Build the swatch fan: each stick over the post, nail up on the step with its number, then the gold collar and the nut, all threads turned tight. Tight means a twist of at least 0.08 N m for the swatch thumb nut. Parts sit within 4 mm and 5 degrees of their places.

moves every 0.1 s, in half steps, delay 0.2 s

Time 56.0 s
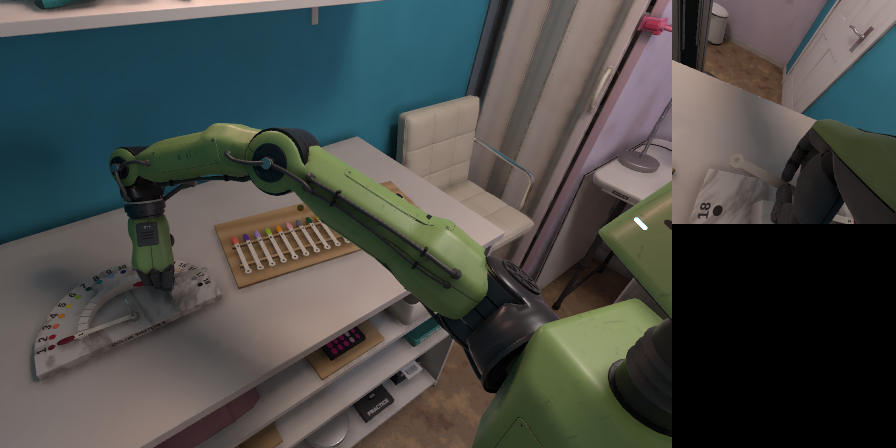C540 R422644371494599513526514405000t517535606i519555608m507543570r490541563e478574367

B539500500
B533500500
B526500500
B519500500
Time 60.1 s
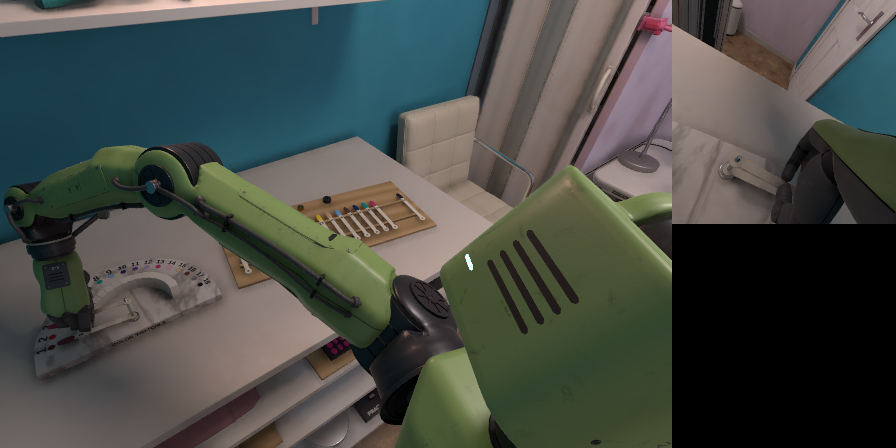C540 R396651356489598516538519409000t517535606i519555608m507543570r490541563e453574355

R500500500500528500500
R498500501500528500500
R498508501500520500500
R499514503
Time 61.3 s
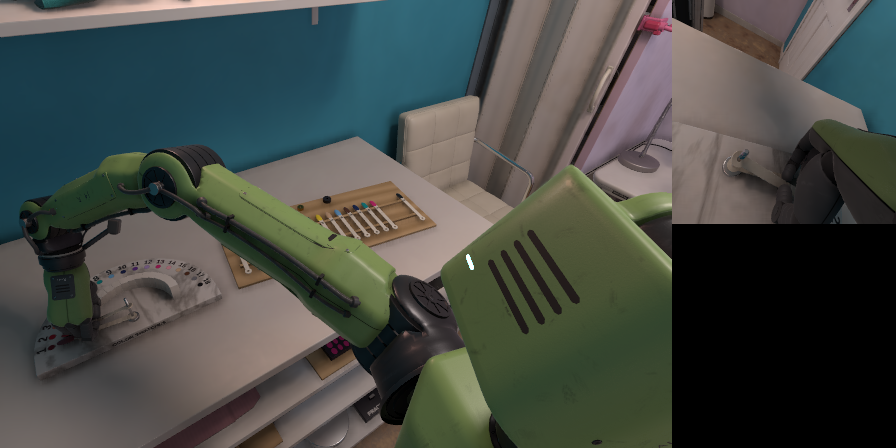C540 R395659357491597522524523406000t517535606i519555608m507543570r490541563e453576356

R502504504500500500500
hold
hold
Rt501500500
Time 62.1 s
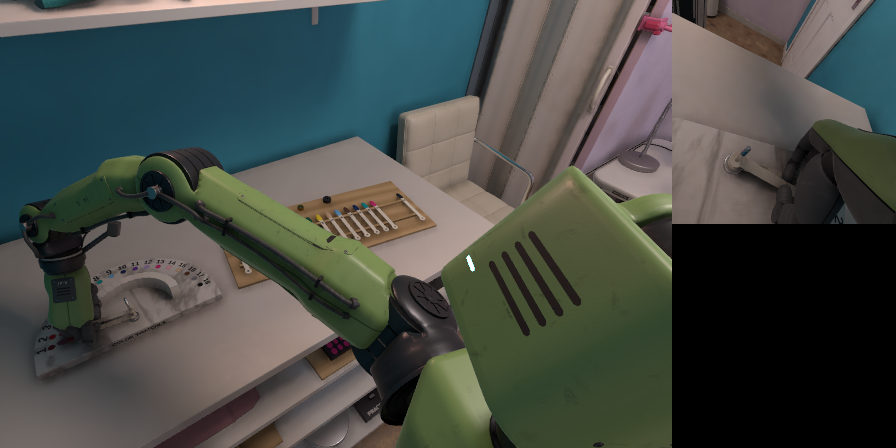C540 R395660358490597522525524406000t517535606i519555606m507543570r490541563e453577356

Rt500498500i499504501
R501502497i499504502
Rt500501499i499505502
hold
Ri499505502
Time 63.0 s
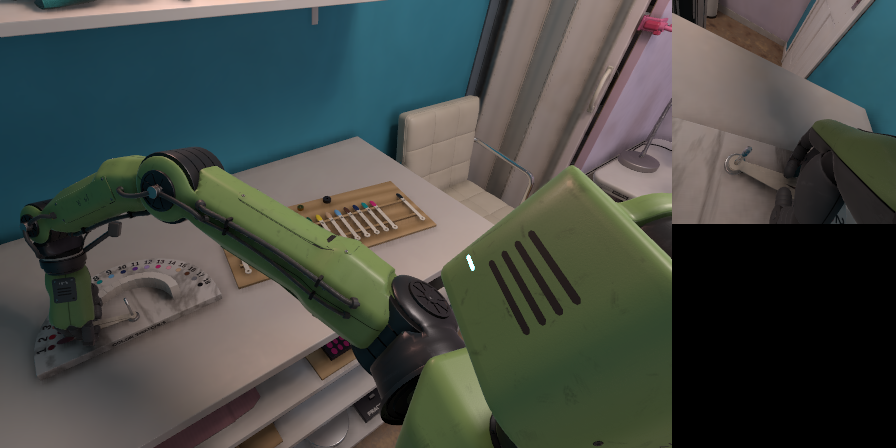C540 R395660358490597522525524406005t517532606i518562607m507543570r490541563e453576356

R500460500496500497500i500500499m500500503r500499502
R500454500496502497500r500499503
R497454508495514498500t501500501m499500503
R496460520494528501500
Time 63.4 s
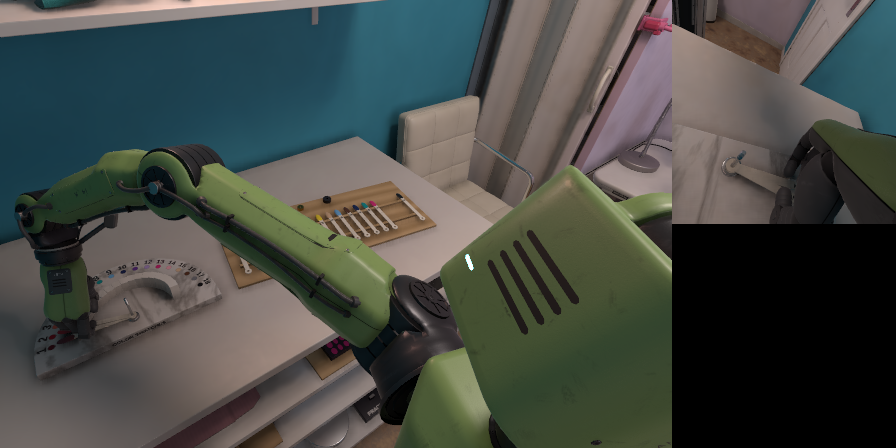C540 R395653358492598520525521405006t517532606i518562608m507543572r490541564e454574356

R494466525495534503500
R492472524495536503500
R491482522495536503500
R493490521494536501500
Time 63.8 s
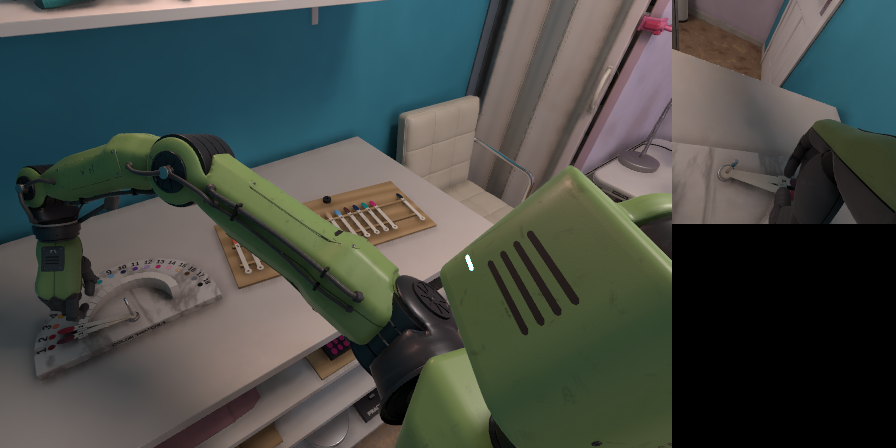C540 R394645361495598517506517402006t518532607i518562607m506543574r490540566e458572361

R493498523494536501500
R492504524496536500500
R491508522496536500500
R488510521496536500500
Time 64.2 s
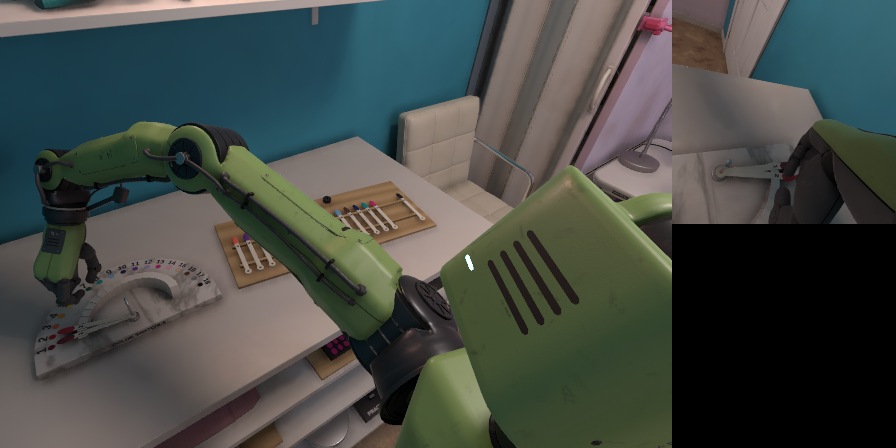C540 R393643366498599514479513403006t518532607i518562607m506543574r490540566e461572366

R489510523496536500500
R488508526495536503500
R488506526495536503500
R490504525494536501500
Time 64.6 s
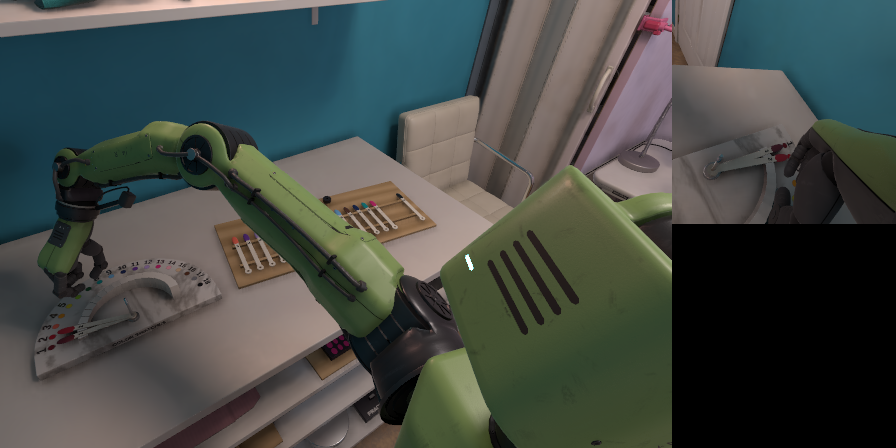C540 R390645371502599510454510412006t518532607i518562607m506543574r490540566e464574370

R487502524492536502500
R487500524492534502500
R488498526492534502500
R488500526491536500500
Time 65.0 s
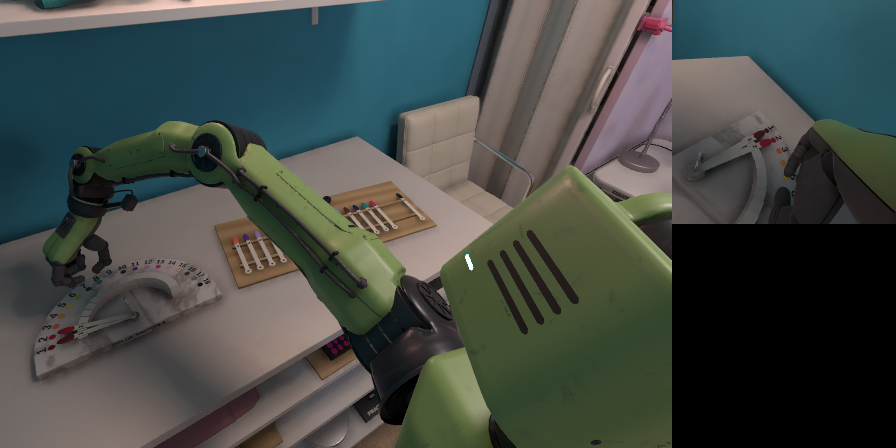C540 R388646376502600504432505427006t518532607i518563607m506543574r490540566e466575373

R485502525492536502500
R485506525492534502500
R488508526492534502500
R488508526492534502500
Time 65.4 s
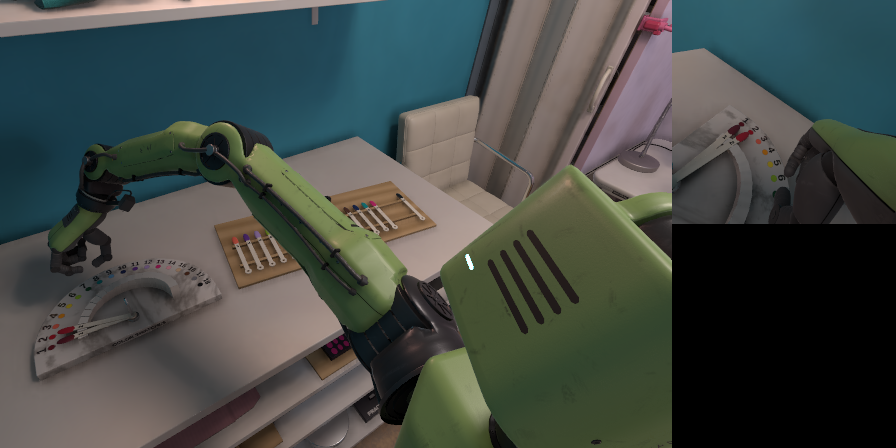C540 R385646381502600498417501444006t518532607i518563607m506543574r490540566e467576375

R492504515496522500500
hold
R499500498
hold
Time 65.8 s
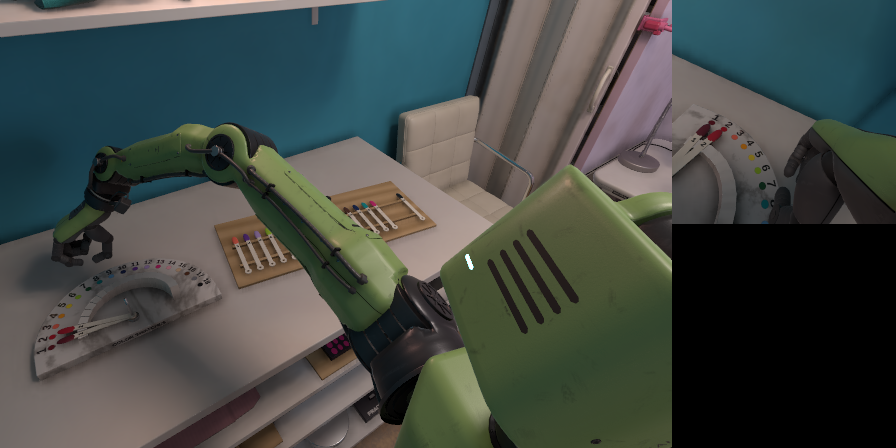C540 R383648385501600492407498463006t518532607i518563607m506543574r490540566e468578377

R500500500
hold
R501500502 B497500501
B489500500
B477500500
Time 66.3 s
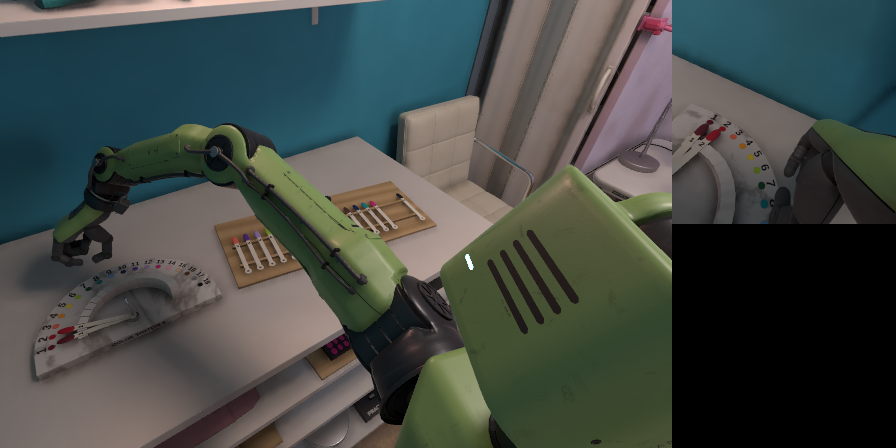C540 R383648385501600492407498463006t518532607i518563607m506543574r490540566e468578377

B465500499
B454500499
B445500499
B439500499
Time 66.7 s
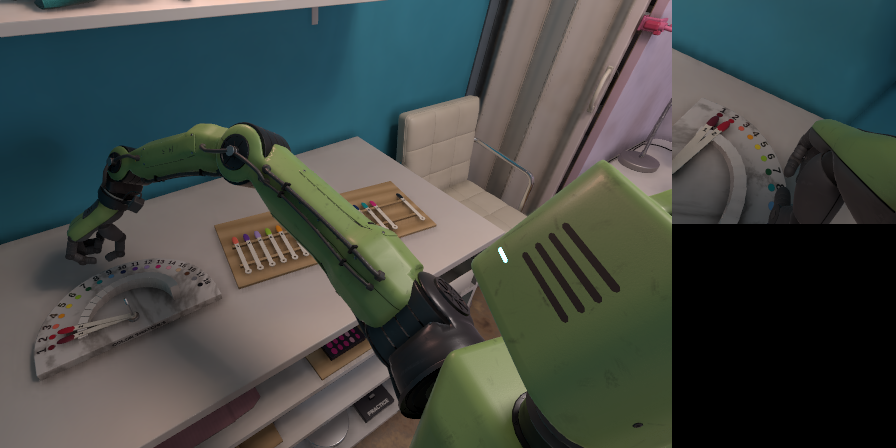C540 R393648389501600492407498463006t518532607i518563607m506543574r490540566e481578381

B436500499
R502498499 B434500499
B434500499
B438500499
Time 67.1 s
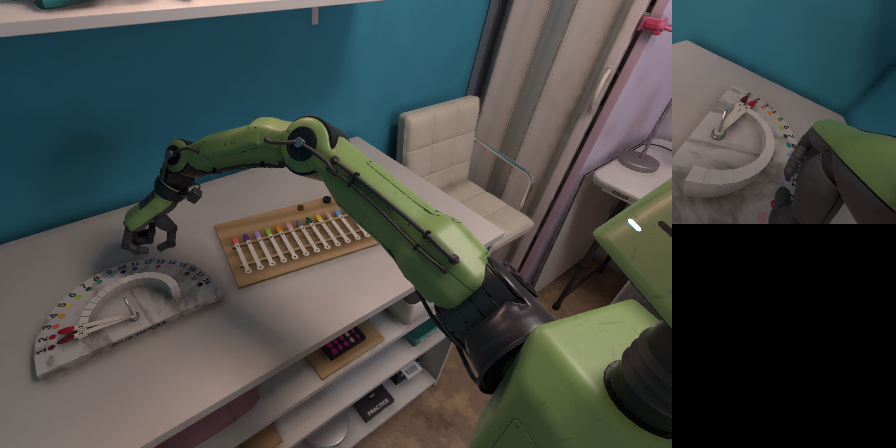C540 R415648396501600492407498463006t518532607i518563607m506543574r490540566e500578387

B444500499
B452500499
R496502497500500500500 B461500499
B472500499
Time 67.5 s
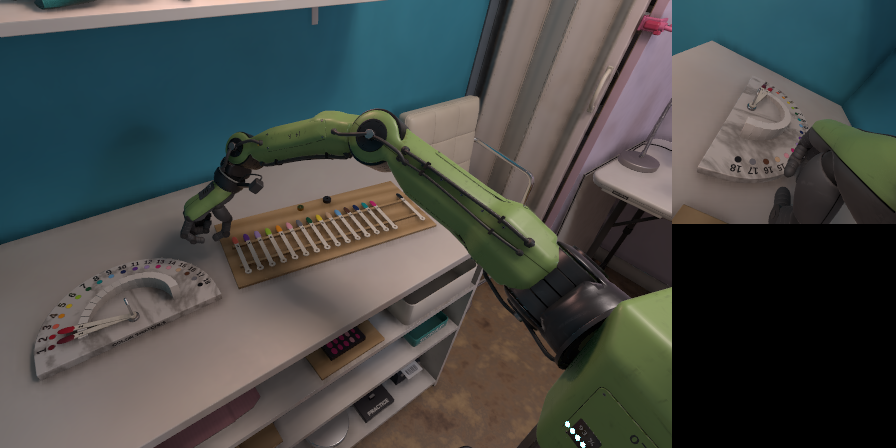C540 R443647406501600492407498464006t518532607i518563607m506543574r490540566e530578398

B484500500
hold
hold
hold
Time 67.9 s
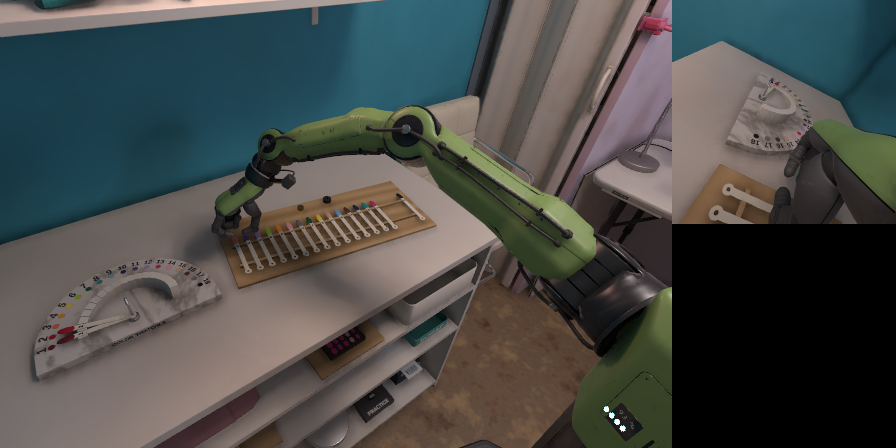C540 R454647410500600492407497464006t518532607i518563607m506543574r490540566e538578401

hold
R503498501
hold
hold
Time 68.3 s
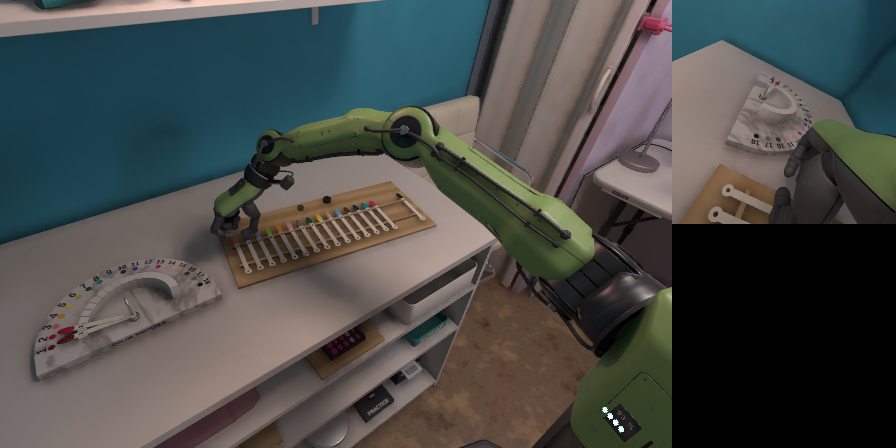C540 R453648409501600492407498464006t518532607i518563607m506543574r490540566e538578400

R496532506505508502500
R495562513509516505500
R496566511511516504500
R497550504508512503500
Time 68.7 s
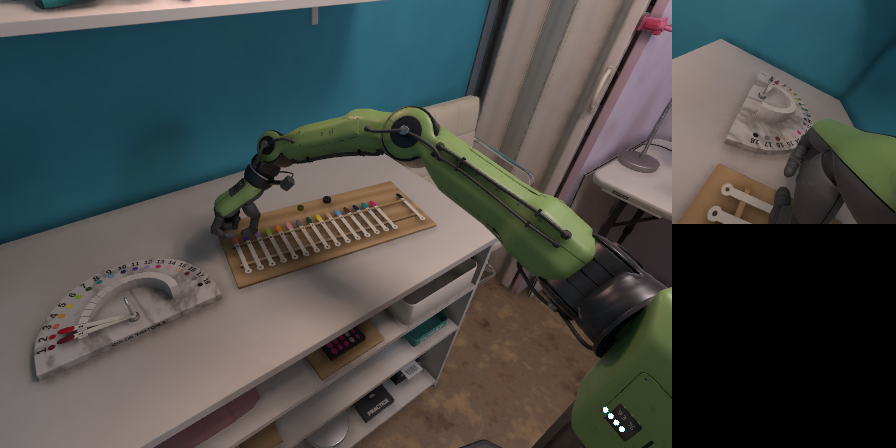C540 R452652410500600494406498467006t518532607i518563607m506543574r490540566e538580401

R499532498505508502500
R502524499503508501500
R500518500502506499500
R500512500502504499500
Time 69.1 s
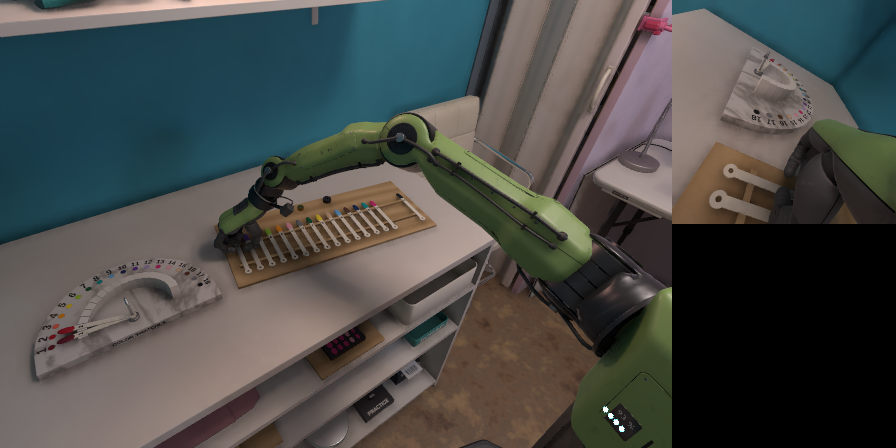C540 R452662411497600499403497475006t518532607i518563607m506543574r490540566e537581401

R499506498
Rt500499500
hold
hold
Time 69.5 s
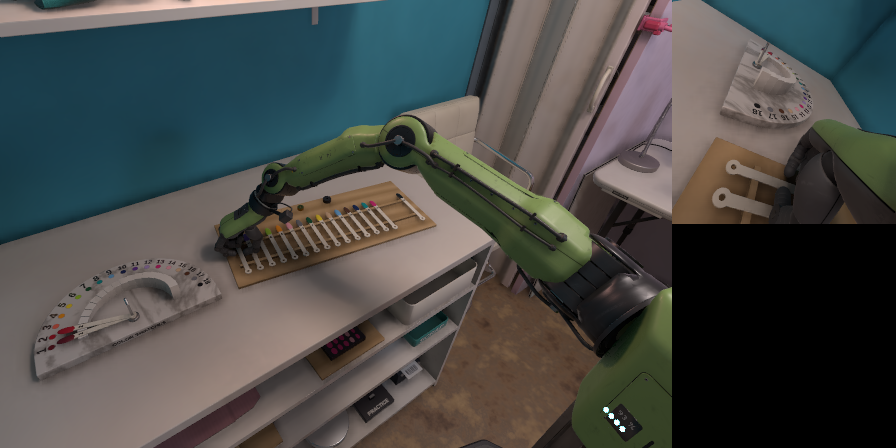C540 R452664411498600500402498478005t517533606i518563607m506543574r490540566e537582400

R500504500500502500500
Rt500503501i500496501
Rt500504501
Ri501495500
Rt500502500i501494499
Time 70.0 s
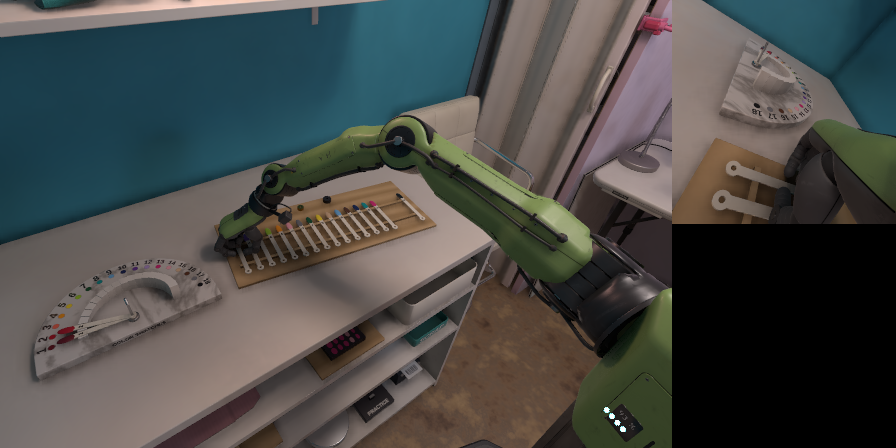C540 R452664411498600501402498479003t517534606i518561608m506543574r490540566e536582400

Rt500501500i501494500
Rt500497499i500499499
Rt500498500m500500499r500500499
Rm500500498r500500498
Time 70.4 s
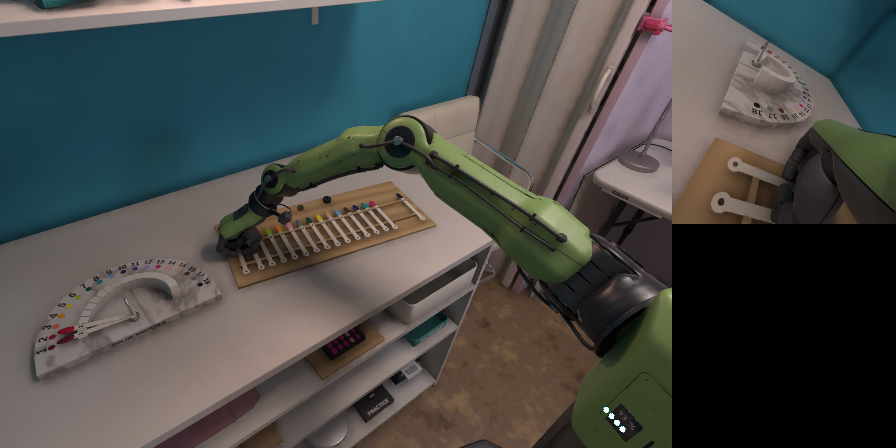C540 R451664411498600501402498479000t517536606i519556609m506543574r490540566e536582400

Rt500501500i500498500m500500497r500500497
Ri500498500
hold
R502496499498498501500
R500490500498496501500r500501500
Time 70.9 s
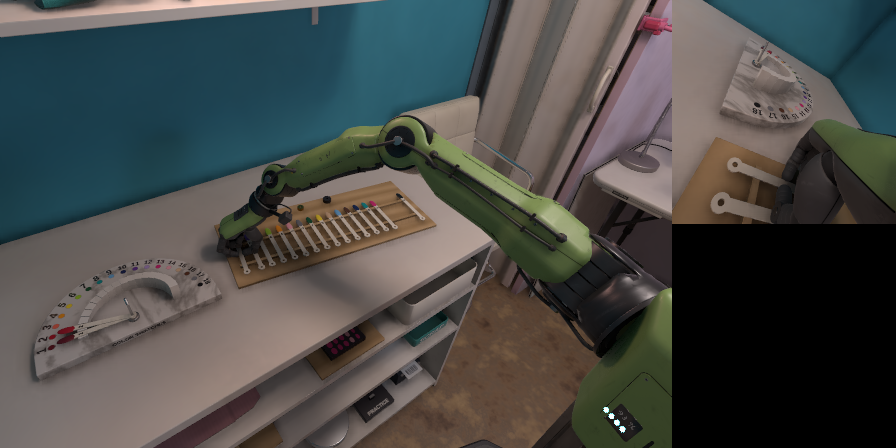C540 R452664411498600500402498479000t517535606i519556608m506543571r490540563e536582400

R500484500498496501500t500501500
R500480500497494499500
R500474500497492499500t500502500i500499500
R500470500497492499500
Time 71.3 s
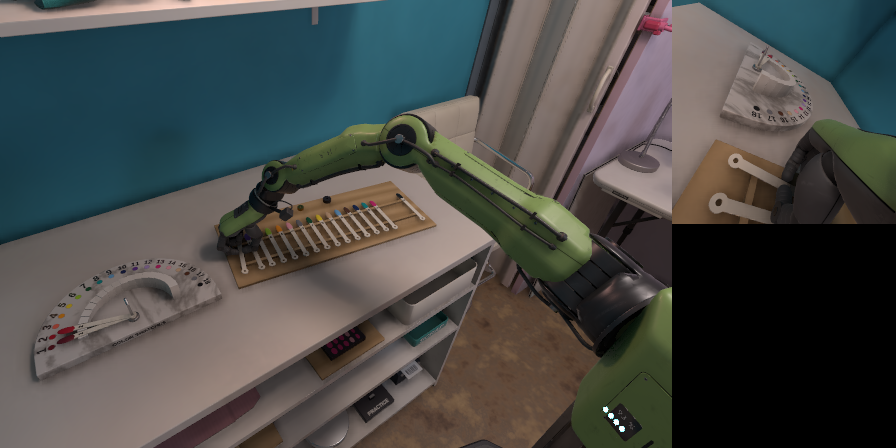C540 R452661411498600499403498476000t517535606i519555608m506543571r490541563e537581401

R500478500i500498499
hold
R499500498500500500500
hold
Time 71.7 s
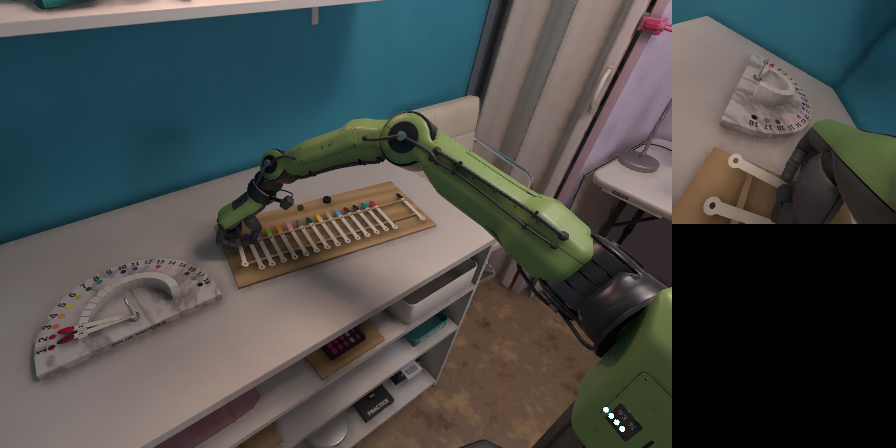C540 R452657411498600497404498472000t517535607i519555608m506543571r490541563e537580401

R501498497500498500500i500499500
R508494489502486499500
R514488482505472496500
R516486479505464496500
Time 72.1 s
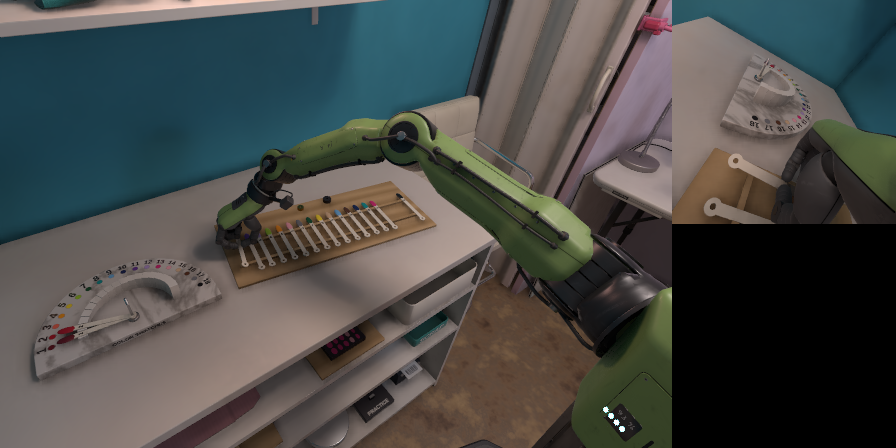C540 R452657410499600498405498468000t517535607i519555608m506543571r490541563e538580401

R516484479505464497500
R516486479505464497500
R518484478507464497500
R518486478505464497500
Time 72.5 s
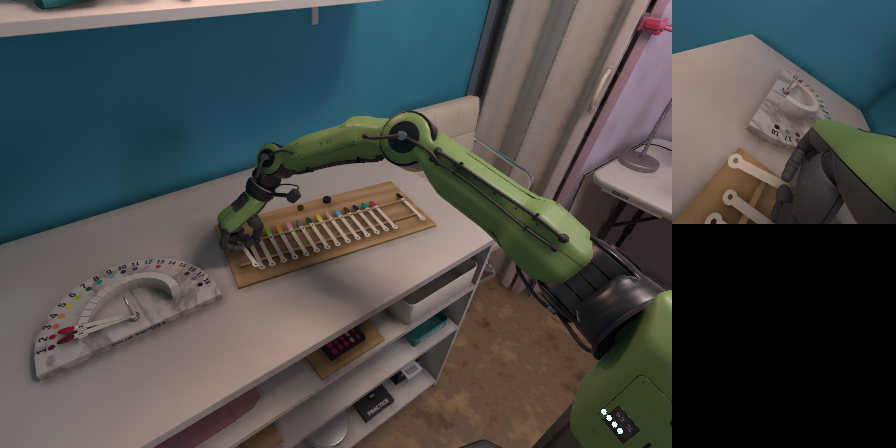C540 R456654406501600502417502444000t517535607i519555608m506543571r490541563e537580400

R518486478505464497500
R517488481505464497500
R517486481505464497500
R518486478504464498500
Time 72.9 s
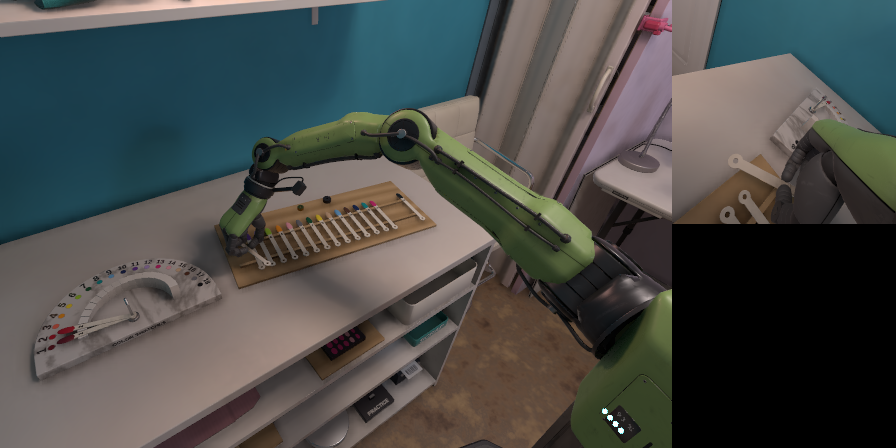C540 R459651402502600506435506425000t517535607i519555608m506543571r490541563e536578398

R518486478504464498500
R516488479504464498500
R517488481503464496500
R516486479503464496500
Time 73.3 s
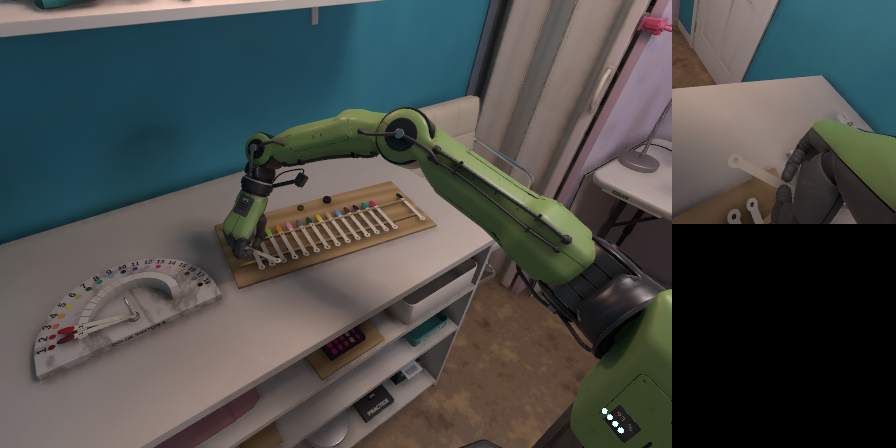C540 R463649398501600510457509410000t517535607i519555608m506543571r490541563e534576395

R515488480504464498500
R513488481504464498500
R514488482503464496500
R515488480501464497500
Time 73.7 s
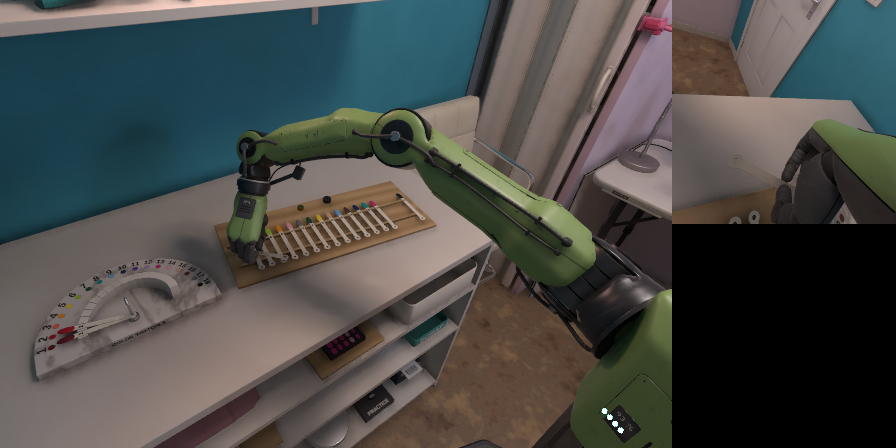C540 R465646394499599512480511403000t517535607i519555608m506543571r490541563e532575393

R513488481501466497500
R507494488501478497500
R505498496
hold
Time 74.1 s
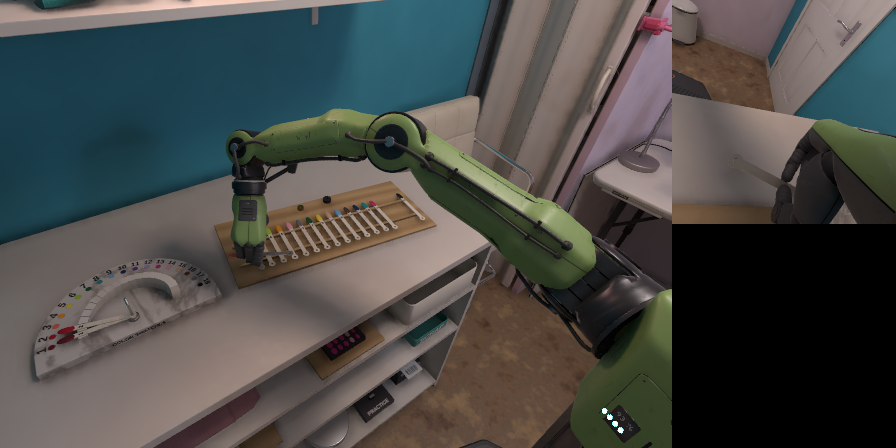C540 R468644391498599513506513401000t517535607i519555608m506543571r490541563e529575388

hold
hold
hold
B503500500
R500500500 B511500500
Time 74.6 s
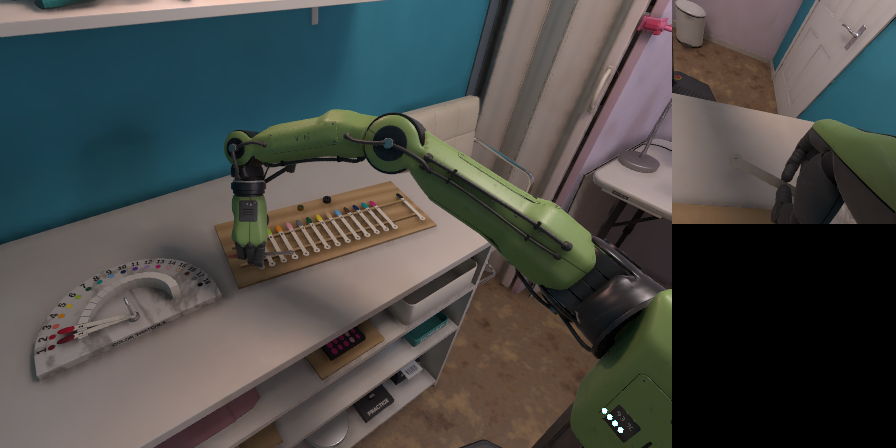C540 R468644391499599512506512401000t517535607i519555608m506543571r490541563e529575388

B522500500
B534500500
B544500500
B553500500
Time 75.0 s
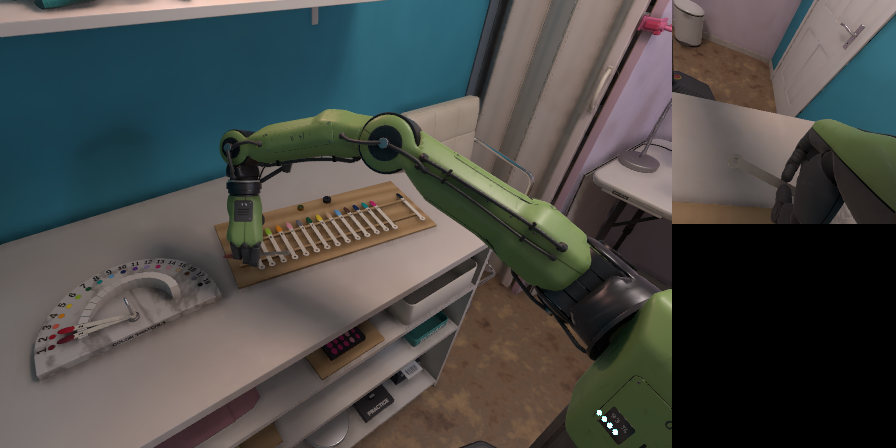C540 R463644389498599512506512401000t517535607i519555608m506543571r490541563e521575385

B560500500
B565500500
B567500500
B567500500
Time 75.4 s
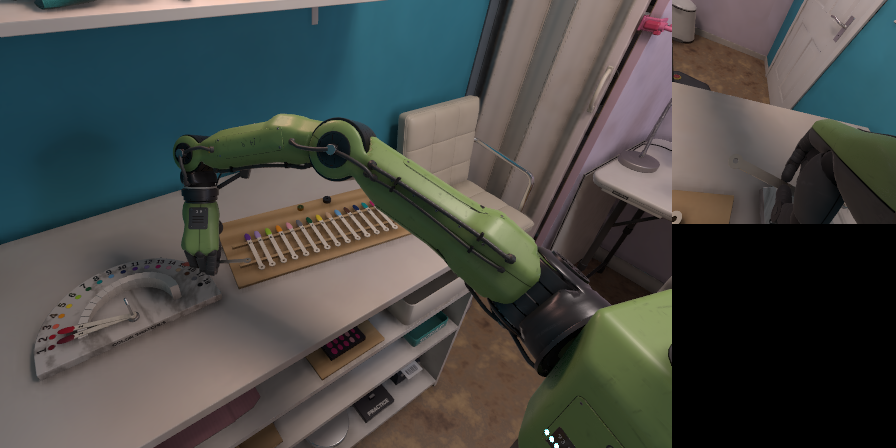C540 R440644382499599512506512401000t517535607i519555608m506543571r490541563e497575378

B565500500
B561500499
B554500499
B546500500
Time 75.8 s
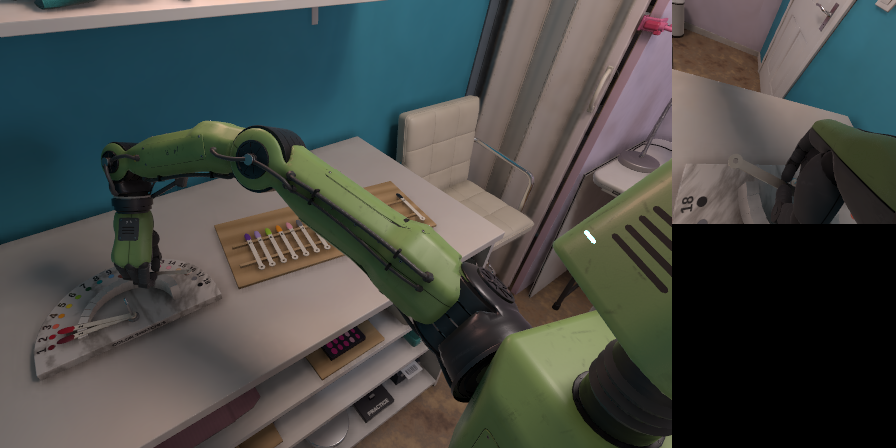C540 R413644373499599512506512401000t517535607i519555608m506543571r490541563e471575369

B537500500
B526500500
B514500500
hold
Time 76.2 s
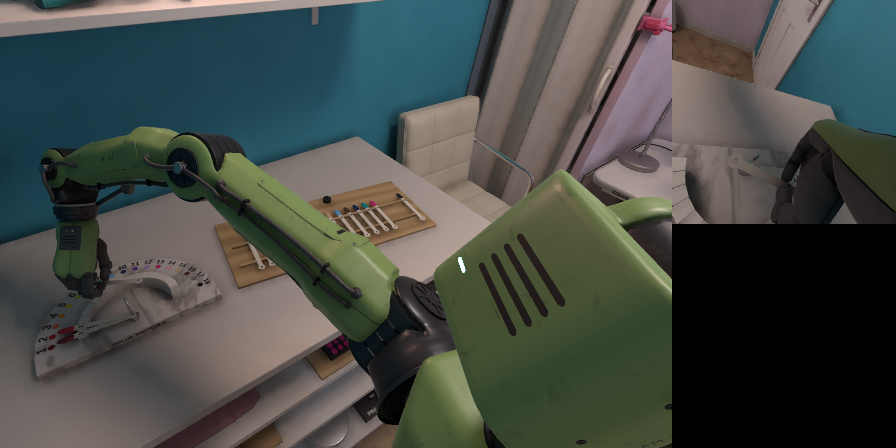C540 R395644367499599512506512401000t517535607i519555608m506543571r490541563e455575364

hold
hold
hold
hold
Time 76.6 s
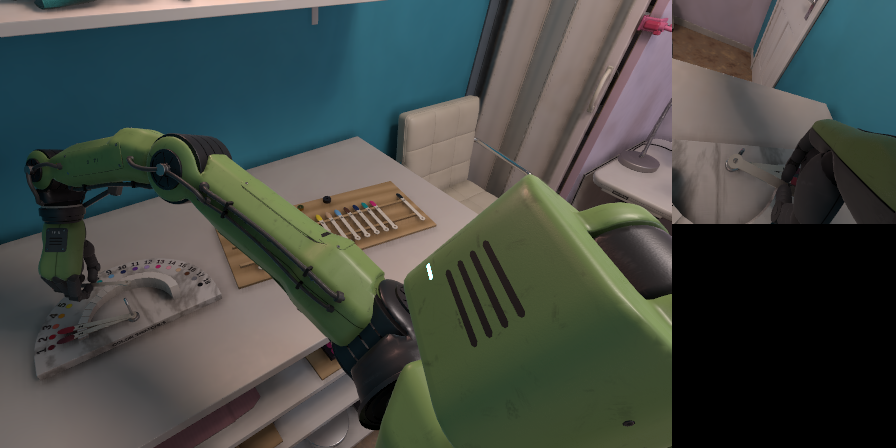C540 R394644367499599512506512401000t517535607i519555608m506543571r490541563e454575364

R500508478500498500500
R501514462498496501500
R501514466
R501510484
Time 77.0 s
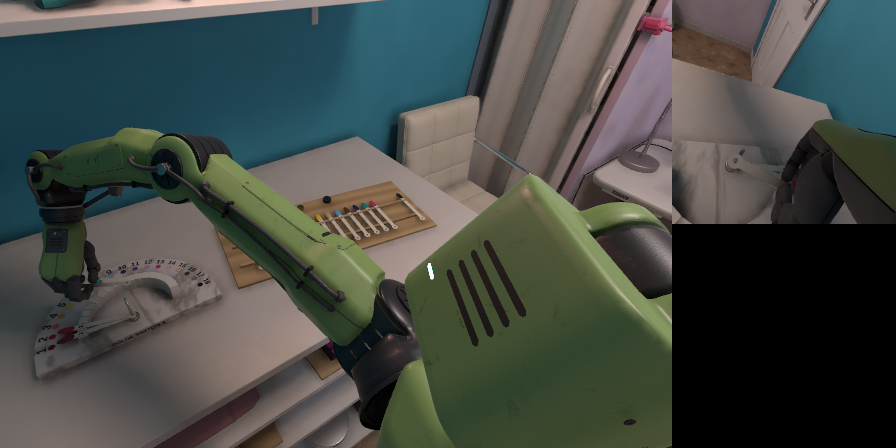C540 R394645364499599512507512401000t517535607i519555608m506543571r490541563e454574363

R500508496
R501506497
R501506497
R500506496
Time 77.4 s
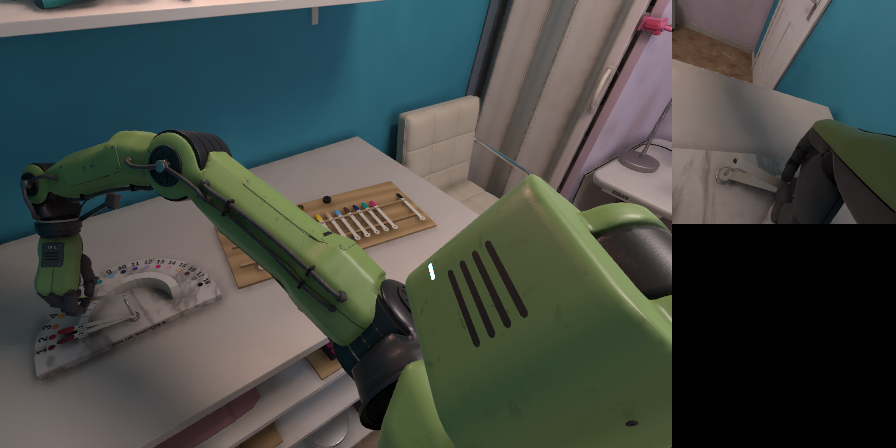C540 R394647361498599512508512401000t517535607i519555608m506543571r490541563e454573363

R501506497
R500506500500500500500
R500506500
R500506500
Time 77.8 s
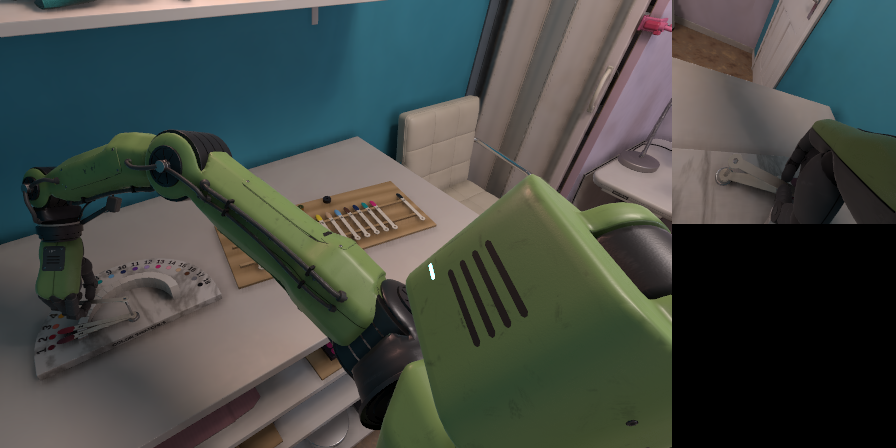C540 R394649360498599512508512401000t517535607i519555608m506543571r490541563e454573363

R500504500500500500500
hold
hold
R501508502500506500500
